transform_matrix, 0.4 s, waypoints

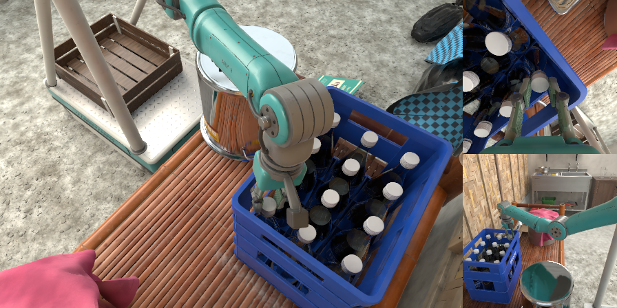R 992 -361 334, 0 -11 -99, -64 -77 9, 29. Camera 1089 -578 867, -34 41 -85, 79 62 -2
matrix: 0.772 -0.635 -0.003 0.992 -0.631 -0.767 -0.114 -0.361 0.070 0.090 -0.993 0.334; gripper: 0.029

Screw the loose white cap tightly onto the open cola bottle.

matrix: 0.773 -0.635 -0.001 0.992 -0.635 -0.773 -0.010 -0.361 0.006 0.009 -1.000 0.329; gripper: 0.025
